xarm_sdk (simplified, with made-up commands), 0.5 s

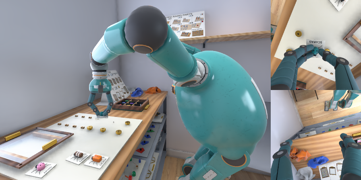R 291 -358 245, 0 0 -100, 0 100 0, 126, tips 0 -75 146, 12 74 147, -12 74 147. L 380 421 107, 5 1 -100, 74 68 4, 11, tips 0 15 145, 12 -14 146, -12 -14 146. Base. Camera -43 822 299, 51 -84 -17, -86 -52 -3
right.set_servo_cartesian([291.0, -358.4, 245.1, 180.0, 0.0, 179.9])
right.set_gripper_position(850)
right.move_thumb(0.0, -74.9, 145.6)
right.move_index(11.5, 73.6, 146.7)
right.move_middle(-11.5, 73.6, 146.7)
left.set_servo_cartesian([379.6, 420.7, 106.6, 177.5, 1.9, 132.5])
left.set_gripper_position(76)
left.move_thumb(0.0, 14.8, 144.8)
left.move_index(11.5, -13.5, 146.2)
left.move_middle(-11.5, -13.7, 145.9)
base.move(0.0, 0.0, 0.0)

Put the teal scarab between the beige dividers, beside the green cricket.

right.set_servo_cartesian([291.1, -358.3, 245.4, 179.9, 0.0, 179.9])
left.set_servo_cartesian([412.3, 296.7, 107.3, 177.0, 3.2, 147.6])
left.set_gripper_position(0)
left.move_thumb(0.0, 10.3, 142.6)
left.move_index(11.5, -10.1, 144.5)
left.move_middle(-11.5, -10.4, 144.3)
base.move(-0.1, 0.0, 0.0)
